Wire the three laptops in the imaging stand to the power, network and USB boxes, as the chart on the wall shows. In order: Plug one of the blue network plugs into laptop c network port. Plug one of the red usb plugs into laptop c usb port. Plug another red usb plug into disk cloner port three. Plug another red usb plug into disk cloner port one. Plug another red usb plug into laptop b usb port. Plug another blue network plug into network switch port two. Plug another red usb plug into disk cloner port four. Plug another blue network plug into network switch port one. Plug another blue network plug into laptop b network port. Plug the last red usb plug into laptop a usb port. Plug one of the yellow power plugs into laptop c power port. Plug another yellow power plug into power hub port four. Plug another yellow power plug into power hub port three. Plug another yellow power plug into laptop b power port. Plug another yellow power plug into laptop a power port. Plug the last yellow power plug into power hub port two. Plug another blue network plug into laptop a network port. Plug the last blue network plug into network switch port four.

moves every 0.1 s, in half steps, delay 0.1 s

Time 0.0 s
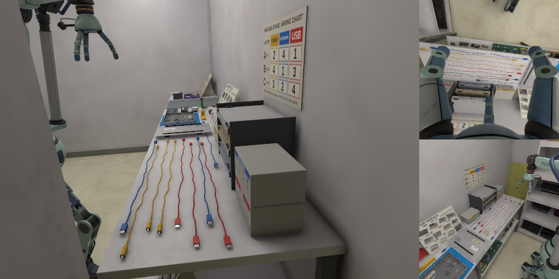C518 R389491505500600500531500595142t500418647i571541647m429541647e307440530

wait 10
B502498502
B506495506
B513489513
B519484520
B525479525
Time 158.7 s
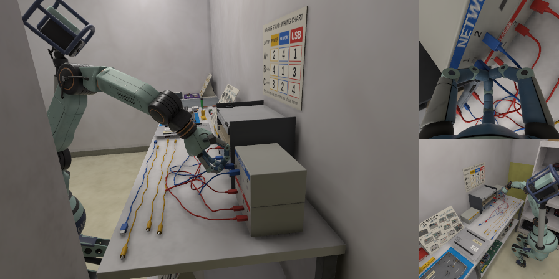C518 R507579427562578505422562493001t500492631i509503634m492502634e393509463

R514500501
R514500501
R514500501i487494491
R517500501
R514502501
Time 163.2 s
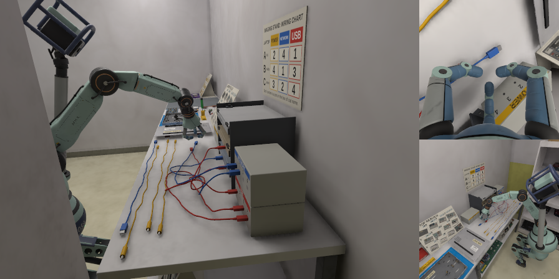C518 R478597569511588547586468540027t500479633i519511633m481511632e397514501

R505536522509504515500
R502534510502502507500
R500524503500500503500
R500510500
hold
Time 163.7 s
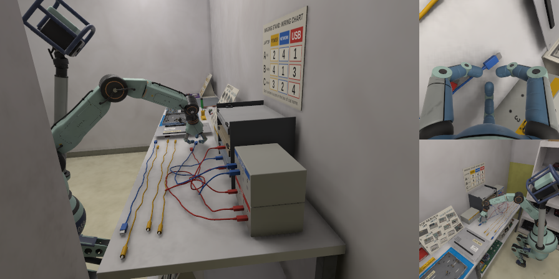C518 R479604574504586550590475536027t500479633i519511633m481511632e404521504

hold
Rt500502500i499499500m501499500
R499502502t500506500i496497500m504497500
R497506503
R495508506498502499500i495497500m504498500
R495508506t500500499i498499499m502499499
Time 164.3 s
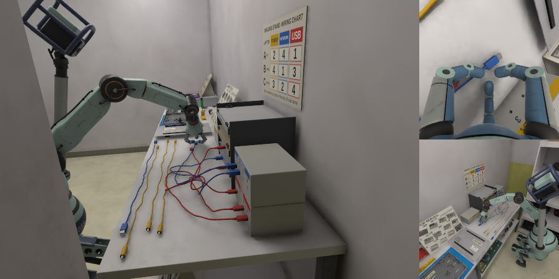C518 R479605574504586550590475536020t500484633i516509633m484509632e404522505

R493506505t500503498i495498497m505498497
R495508503498502499500t500501499i498499498m502499499
R496508505t500503498i495497497m504497497
R497510503t500499501i501501501m498501501
R499510502i502501502m499501502
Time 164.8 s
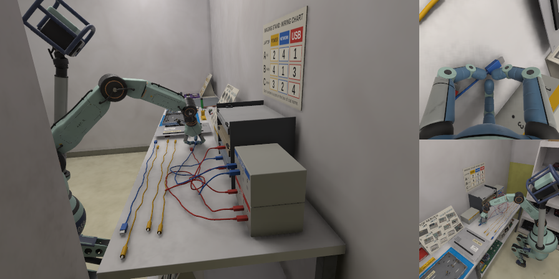C518 R477607575506587549590474535011t500486631i511506631m488507631e403521505

R499510502
R500510500
R500512500
hold
R500508500500500500500
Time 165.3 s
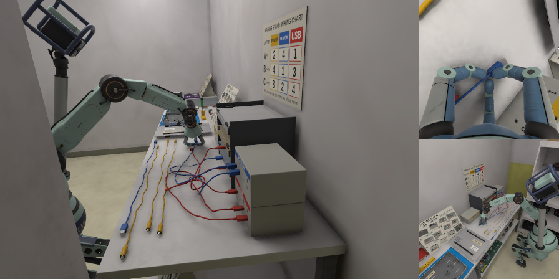C518 R477609576506587549590474535014t500485632i513507632m487508632e404522506

hold
Ri499500502
Rt500501500i501501502m501499500
R500508500t500505500i501501501m504497500
R500510500
Rt500504500m504497500
Ri501501501m504498500
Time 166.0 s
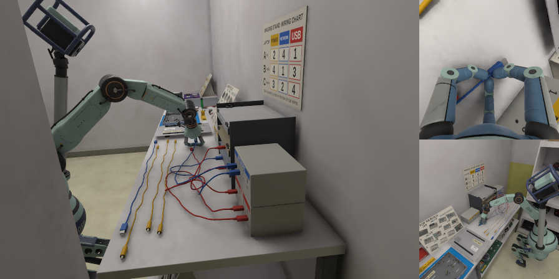C518 R477610576506587550590474535010t500490632i514508631m490506633e404522506

Ri499500501m502499499
Rt500503498i496498499m504497497
R502504501m504497496
R502498501t500504498i495497498m505497496
R500488500t500503498i496498499m504497497
R500476500m505497497
R500468500t500504498i497498499m505496496
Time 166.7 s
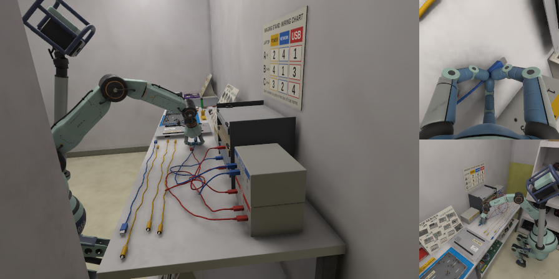C518 R477608576506587549590474535006t500491632i511506630m492506632e403521505

R500466497t500505497m506496495
R500476497i497498499
R500490497m506495495
R500498500
Rt500504498i499500500m505495496
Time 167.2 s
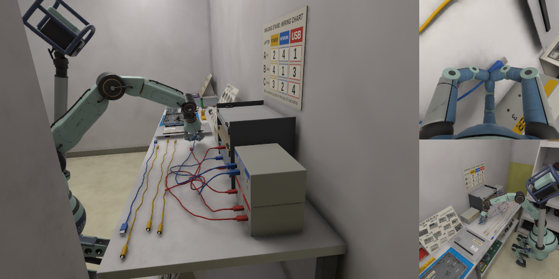C518 R477602575506587549590474535003t500491632i509505629m492506632e402519505

Ri499500500m506495496
Rt500505497
R499496492500502500500i499499500m507494495
R496492476499506502500
R494486464497512503500
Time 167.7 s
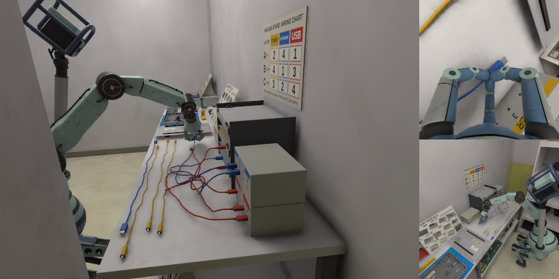C518 R477602574506587549591474534002t500492633i508504629m493506633e401519504

R493484455496518505500
R494480448495524503500
R494478438495530503500
R498478431495534503500
R500478430496534502500
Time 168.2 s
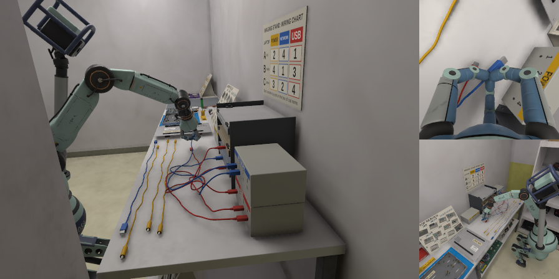C518 R476596559514589544597478514002t500492633i508504629m493506633e395511498

R505478431496536502500t500506496i498499499m508494494
R508478431496536502500t500505497i499500500m507494495
R510480431497536500500t500506496i498499499m508493494
R510480431498534499500i499500500m507494495
R510480431498536499500i498499499m508493494
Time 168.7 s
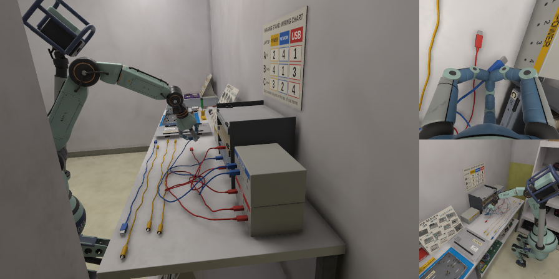C518 R478591540526590536596479482002t500492633i507504629m493506633e386504491

R512480432500536497500i499499500m507494495
R512480432500536497500i498499499m508493494
R512480432501534496500t500506496m507494494
R512480435501534496500m508493494
R512482432501536496500m507494494
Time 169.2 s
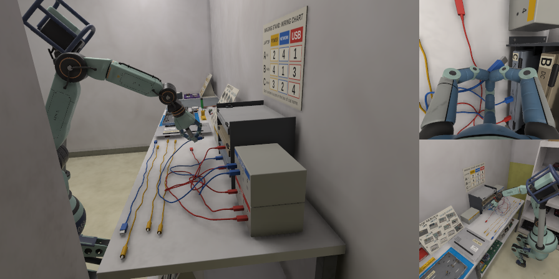C518 R481585522539588526584477452002t500492633i507504629m493506633e379499486

R512480432502536494500t500507496m508493493
R512480432502534494500t500506496m507494494
R512482435502532494500t500507496m508493493
R513484441504530493500t500506496m508493494
R513484446504528493500
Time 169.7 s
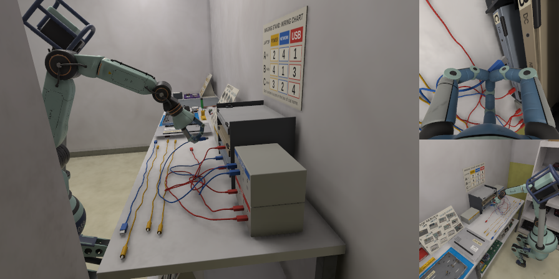C518 R485580503550585514564475427002t500492633i507504629m493507634e373497483

R517486452502524494500i498499499
R523490459502520494500
R530494467501516496500
R531498479500510497500
R529502490500504497500
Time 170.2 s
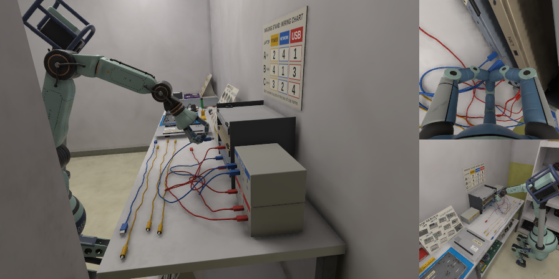C518 R491577492556583507547475416002t500492633i507504629m493507634e374497482

R521502497
hold
R502500501
hold
hold
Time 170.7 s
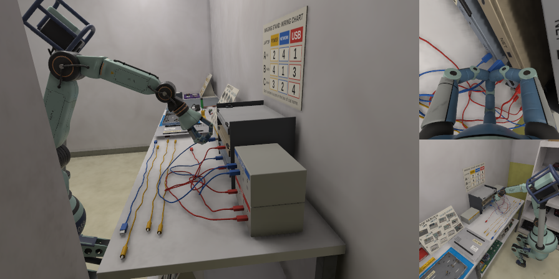C518 R495577491557582506546474415002t500492633i507504629m493507634e377498482

R503500500
R507498501
R512498502
R512498502
R510502500
R507504498
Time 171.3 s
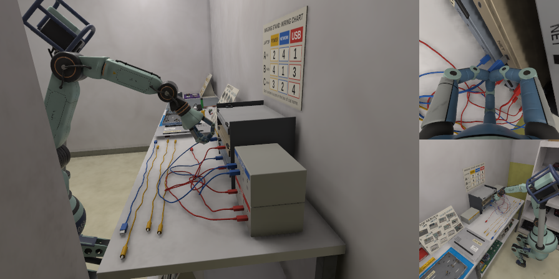C518 R497577491557582506546474415002t500492633i507504629m493507634e379499482

R505506497
R507508495
R507506498
R507498504500502500500
R508496506501504498500
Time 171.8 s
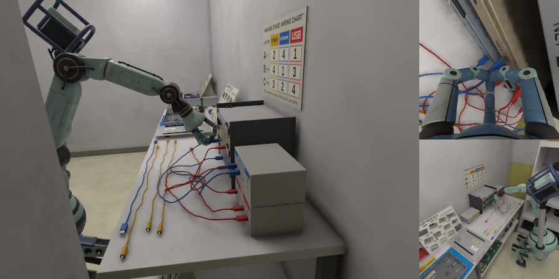C518 R499579491557582506546474415001t500492633i507504629m493507634e381500482

R509498505501506498500
R512498505501506498500t500507495i497498498m509492493
R515500504501506498500t500508495i496498498m510492492
R513500503t500508494i496497497m511492491
R514500501m511492491
